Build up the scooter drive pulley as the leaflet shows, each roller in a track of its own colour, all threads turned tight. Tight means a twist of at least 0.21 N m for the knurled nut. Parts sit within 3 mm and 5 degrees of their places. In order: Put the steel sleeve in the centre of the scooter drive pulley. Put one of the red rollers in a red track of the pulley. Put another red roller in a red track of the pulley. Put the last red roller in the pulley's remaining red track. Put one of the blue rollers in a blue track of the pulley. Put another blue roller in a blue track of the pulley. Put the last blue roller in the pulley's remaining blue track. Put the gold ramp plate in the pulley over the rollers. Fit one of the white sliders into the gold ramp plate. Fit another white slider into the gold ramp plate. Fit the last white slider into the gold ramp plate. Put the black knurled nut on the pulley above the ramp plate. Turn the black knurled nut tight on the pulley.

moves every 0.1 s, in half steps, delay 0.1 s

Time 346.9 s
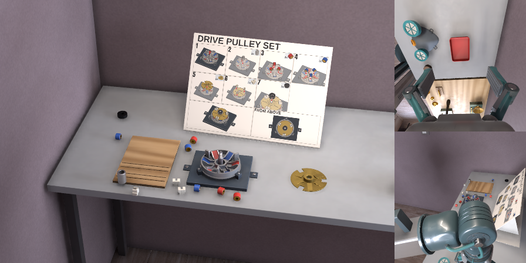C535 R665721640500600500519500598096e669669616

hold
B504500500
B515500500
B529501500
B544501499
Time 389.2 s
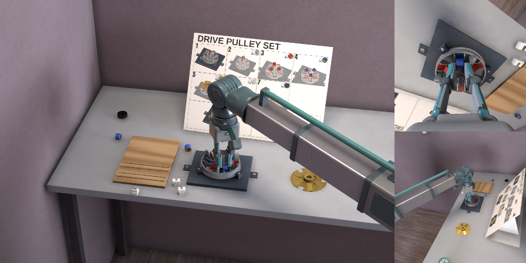C535 R517779612500600500406500466024e534724593

hold
hold
hold
hold
R500482500
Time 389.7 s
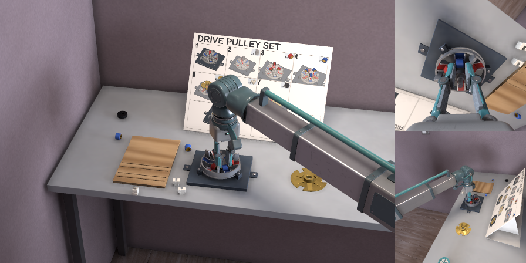C535 R517779612500600500406500466019e534724593

R498460500500500500511
R490440503502502500500
R473434512508504499500
R436454530520512497500
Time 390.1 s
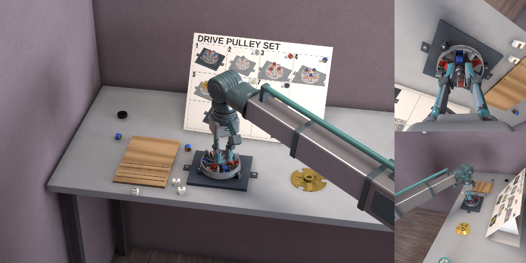C535 R516773612500600501406500466021e532717593

R396478547532518495500
R363502560542524496500
R350514566546526497500
R346520569549526501500
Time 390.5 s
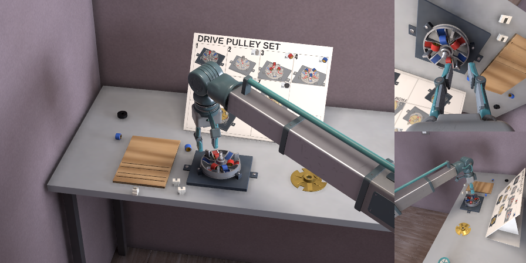C535 R499769620503598518403508477030e512716592

R346522569551526503500
R344524569551526505500
R344522569551526505500
R344520569551524507500
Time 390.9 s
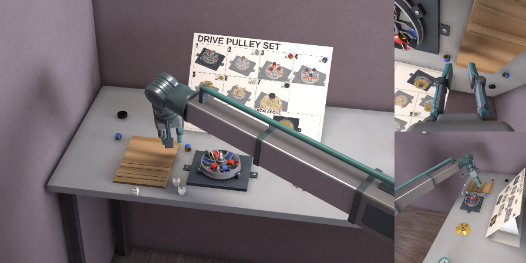C535 R473772631507589544401511495030e486724591

R346522569552522509500
R354524564550520509500
R367528558544518510500
R397532545536514509500
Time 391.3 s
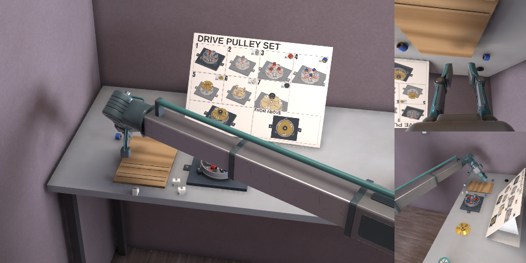C535 R448776642511574566401506510030e460736591

R430534530523508507500
R464524515513504504500
R485512506
hold
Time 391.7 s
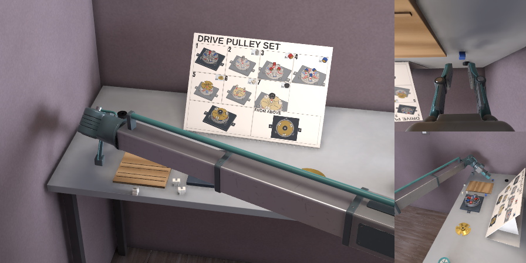C535 R436781647512565575401500516030e451743591

hold
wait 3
R501508510502500500500
R503516518504500499500
R506524527506502499500
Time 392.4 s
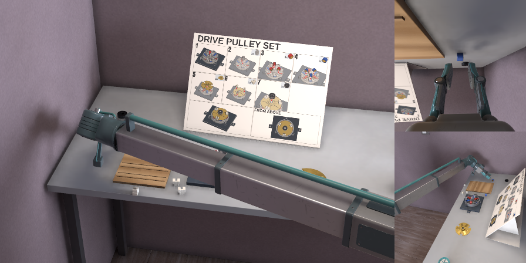C535 R436782648512564576401500516030e451745592

R506526529506502499500
R504524528
R503520524
R502514516
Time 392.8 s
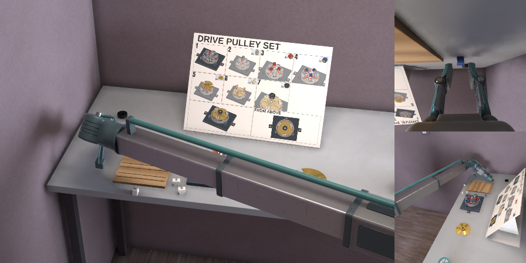C535 R437786652513562577401500516030e451749595

hold
hold
R500500500500500500470
hold
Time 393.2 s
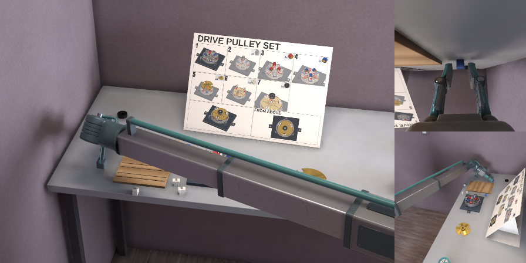C535 R437787654513562577401500516030e451750596

hold
hold
hold
hold
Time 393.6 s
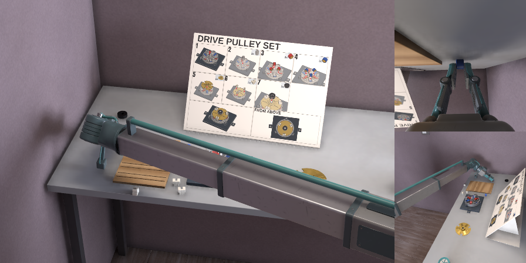C535 R437787654513562577401500517014e451750596

hold
hold
R500482500
R504466497500502502500
R521448489496508511500
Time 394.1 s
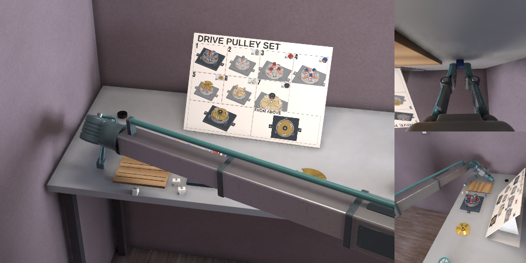C535 R437786654513562578401500517014e451748596

R543444478489518522500
R572452465481530537500
R594468454472542546500
R607480446469550551500
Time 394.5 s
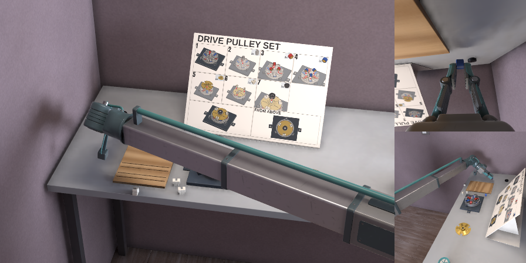C535 R445778650512569572405488528014e461737595

R611484445467554551500
R613486443467556549500
R611486443466560545500
R613486443466562541500
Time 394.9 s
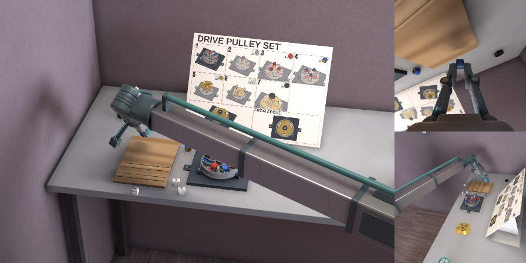C535 R463775641509584554425470558014e481727595

R611486443465564537500
R613484443464564533500
R611484443464566530500
R611484443463568526500
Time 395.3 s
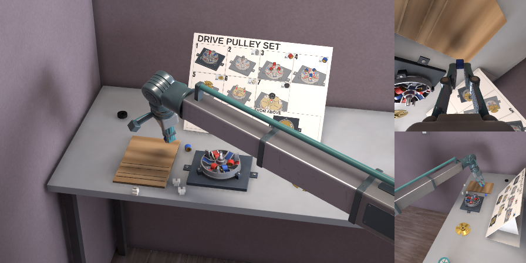C535 R482772631505594533458472586014e501720597

R609484444463568522500
R605490446464566517500
R596500452466560513500
R575512463473548508500
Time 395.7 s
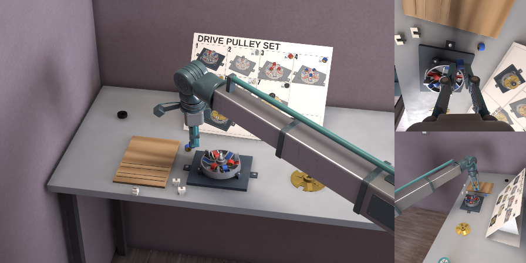C535 R501770622502599511498489599014e519716599

R553518474480532505500
R526516486490518501500
R511510494
hold
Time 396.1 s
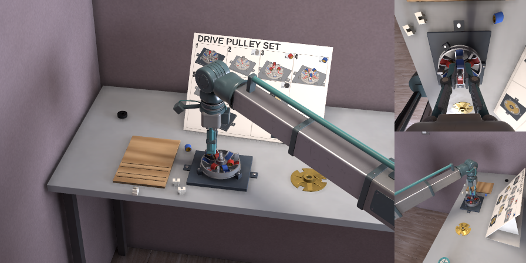C535 R509773618500600500517500599014e526718600

hold
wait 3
R500508500
R500516500
R500524500
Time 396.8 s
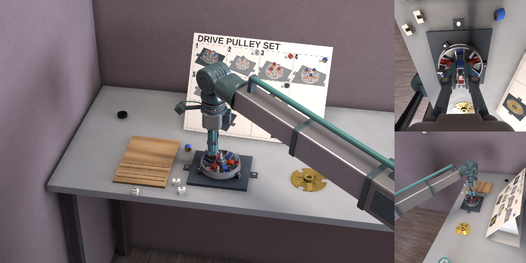C535 R509773618500600500517500599014e526719600

R500528500
R500526500
R500524500
hold
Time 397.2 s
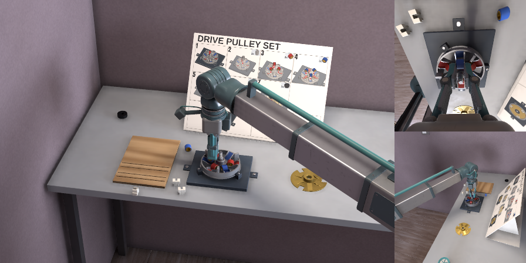C535 R509778618500600500517500599014e526723600

R500508500
hold
hold
R500500500500500500510
R500500500500500500505
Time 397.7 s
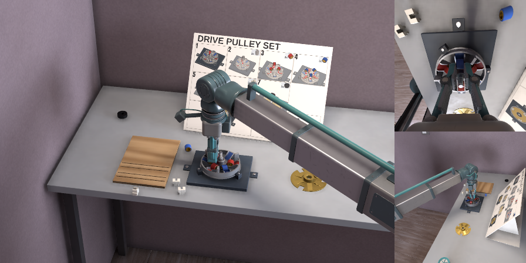C535 R509779618500600500517500599014e526724600

hold
hold
hold
hold
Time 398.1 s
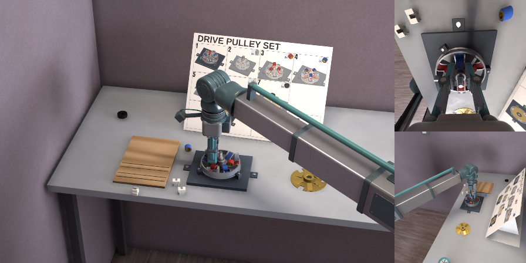C535 R509779618500600500517500599019e526724600

hold
R500482500
R498462502500500500511
R490444514500496500500
R474446532500492500500
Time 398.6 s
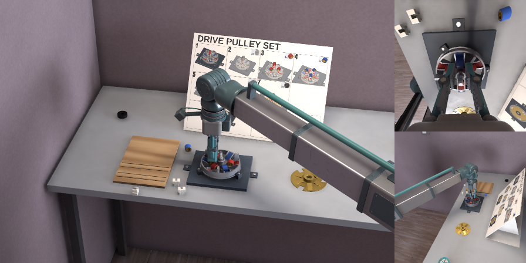C535 R509776618500600500517500599021e526720600

R450476562498486500500
R430516587498482500500
R418548603500478500500
R420562601500478500500
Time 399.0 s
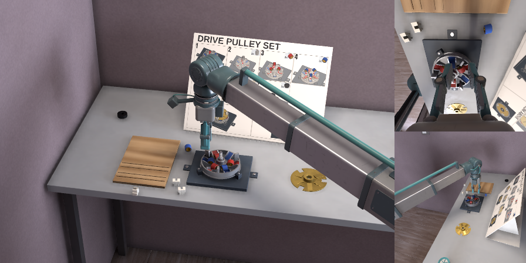C535 R501773628500600500509500600030e516719613

R437554580500482500500
R454540557500488500500
R474524530
R488510512502496502500
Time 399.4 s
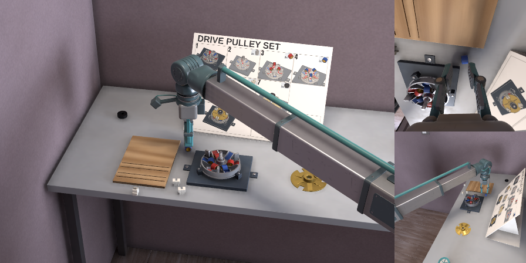C535 R490781641500600499499501600030e507726624

hold
hold
R500500500500500500500
hold
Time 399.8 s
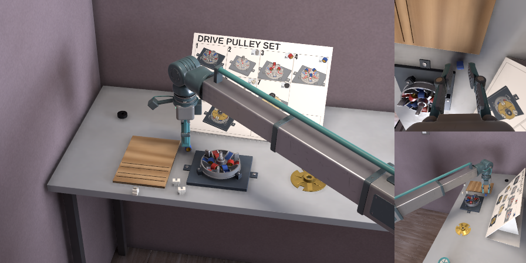C535 R490782642500600500498500600030e507726624

hold
R502508500500492500500
R502518500500486500500
R502524500500486500500
R500524500
R500516500
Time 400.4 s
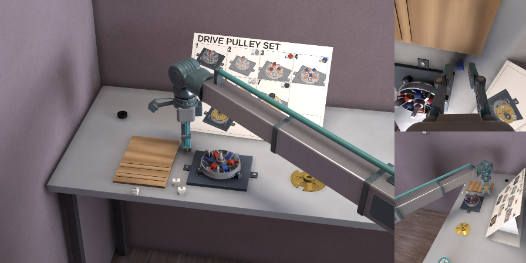C535 R490785642500600500492500600030e507729624

hold
hold
R500502500500500500470
hold
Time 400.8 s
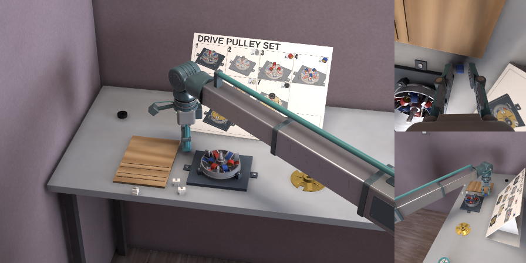C535 R490786642500600500491500600030e507730624

hold
hold
hold
hold
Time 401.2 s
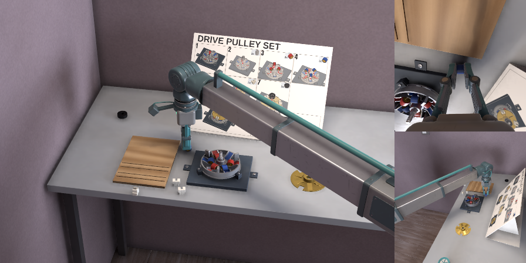C535 R490786642500600500491500600014e507730624

hold
hold
R500480500
R503460495500496500500
R527440480500480500500
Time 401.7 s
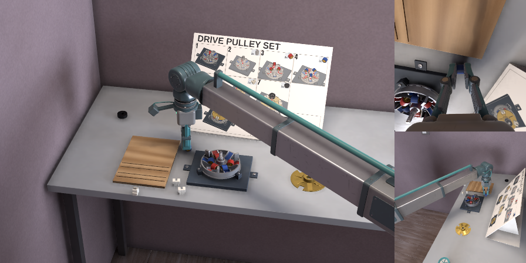C535 R490785642500600500491500600014e507728624

R555434460500458500500
R586436437500432500500
R606444422500416500500
R613460417500412500500
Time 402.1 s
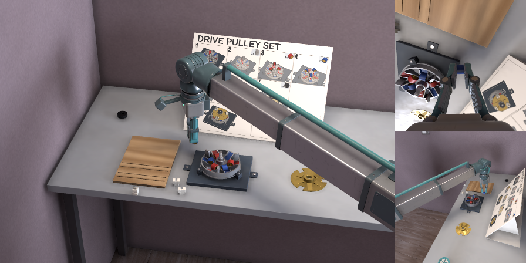C535 R499775635500600500466500594014e518719615

R608474422500416500500
R584498439500434498500
R557514459500454498500
R529518480500474498500
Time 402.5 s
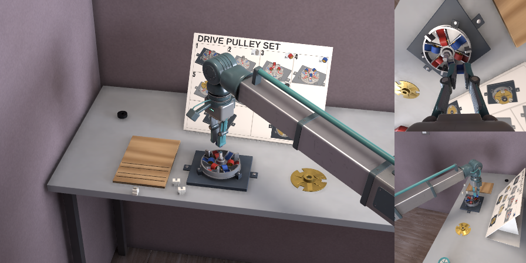C535 R516771623500600500429500570014e533717604

hold
R504504497
hold
hold
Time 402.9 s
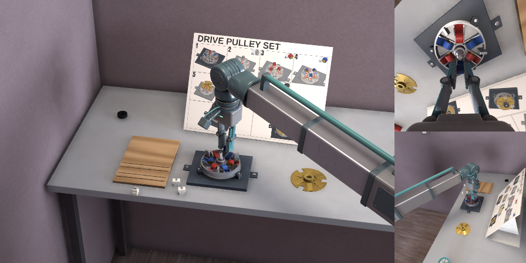C535 R518773621500600500423500564014e535718603

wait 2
R498508500
R498516500
R498526500
R500528498
R500526498
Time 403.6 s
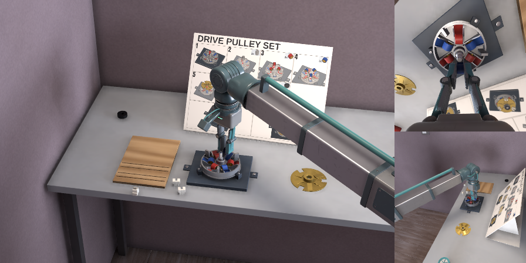C535 R518776622500600500423500564014e534721603

R500522500
R500514500
hold
hold
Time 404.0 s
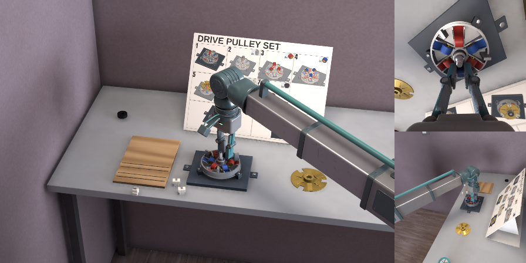C535 R518779621500600500423500564014e534724602

hold
R500502500500500500510
R500502500500500500505
hold
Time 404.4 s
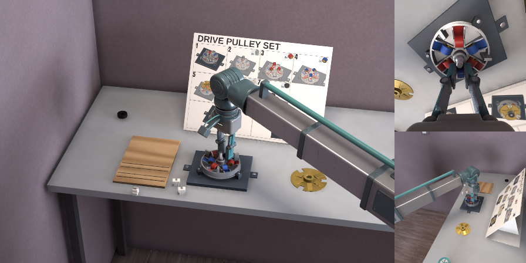C535 R518779621500600500423500564022e534724602

hold
hold
R500500500
hold
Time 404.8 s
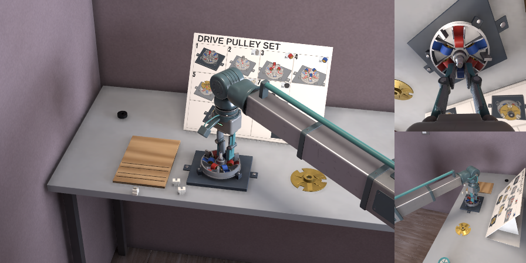C535 R518779621500600500423500564019e534724602

hold
R500480500
R502458500500502500525
R518428497500504500500
R539416492500510500500
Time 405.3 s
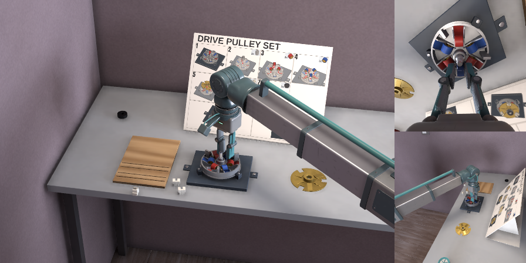C535 R518775621500600500424500564019e535719602

R582442482500522500500
R621484472500532500500
R649522466500540500500
R657538465500542500500
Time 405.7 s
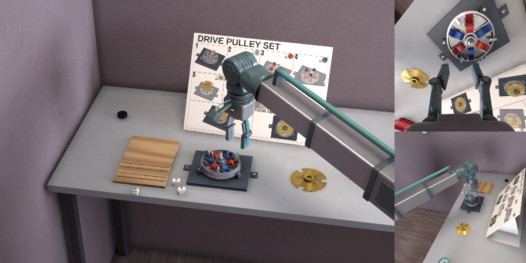C535 R532767618500600500432500574044e551714598

R659544465500542500500
R657546465500542500500
R651546466500540500500
R637546468500536500500
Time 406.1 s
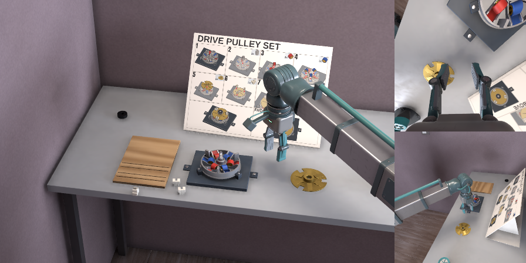C535 R559774613500600500452500588044e575721591

R605544475500528498500
R570540484500520498500
R537526493
hold
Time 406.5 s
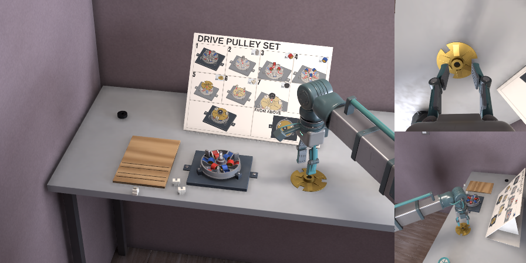C535 R576782609500600500467500594044e588727586

hold
hold
hold
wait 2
R498512498
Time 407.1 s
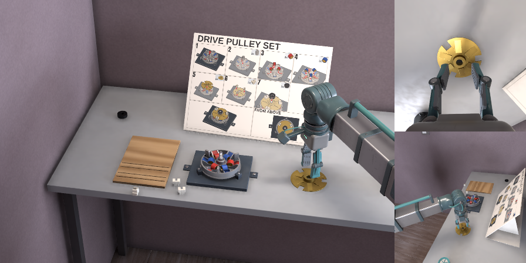C535 R577782609500600500468500595044e588727586

R497526496
R497534496
R497532496
R500520498
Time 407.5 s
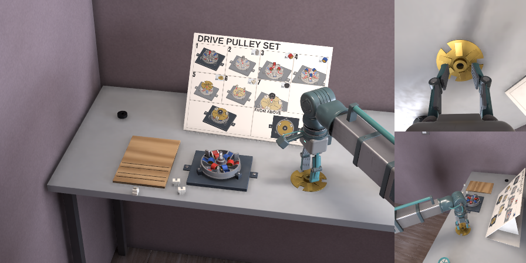C535 R577787608500600500468500595044e588731586

R500512500
R500504500
R500500500500500500460
R500500500500500500460
R500500500500500500460
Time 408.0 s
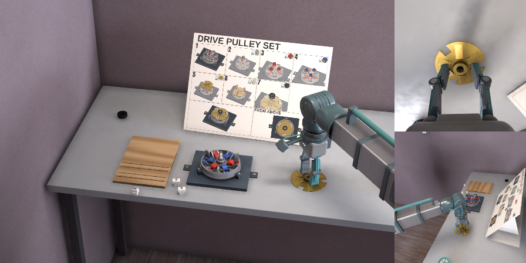C535 R577788608500600500468500595044e588732586

R500500500
R500500500500500500462
hold
hold
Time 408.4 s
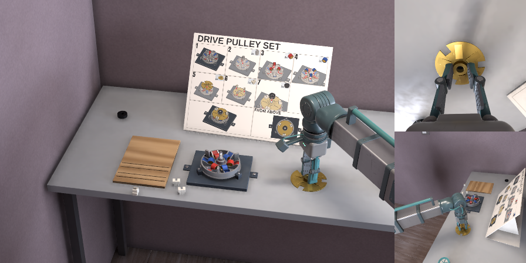C535 R577788608500600500468500595028e588732586

hold
R500480500
R496460501500504500500
R472442504500520500500
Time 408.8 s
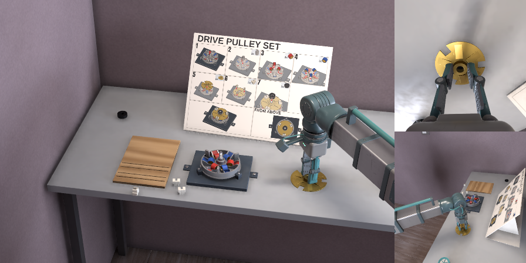C535 R577787608500600500468500595028e588730586

R443438508500542500500
R409444513500566500500
R389454518500584500500
R378462520500592500500
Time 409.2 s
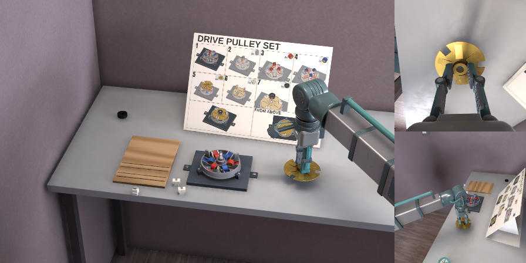C535 R567778609500600500492500600028e577722588

R376466520500596502500
R373466518500596502500
R373466518500598502500
R373464518500598500500
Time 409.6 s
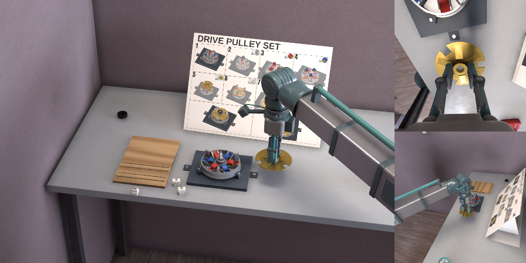C535 R546772613500600500545500589028e558717593

R374468520500596500500
R379476518500592502500
R389490516500586502500
R413504513500570502500
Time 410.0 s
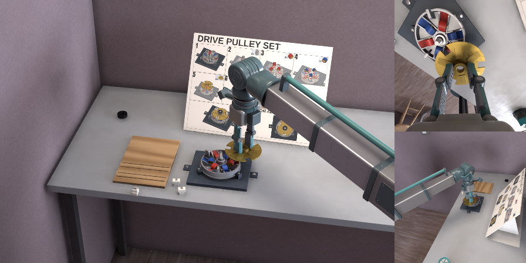C535 R525767616500600500585499553028e539713597

R437514509500550500500
R464514505500528500500
hold
hold
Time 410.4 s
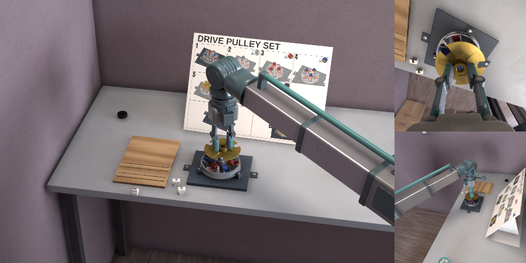C535 R515769617501600500596499527028e531715599

hold
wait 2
R500506500
R500514502
R500524502
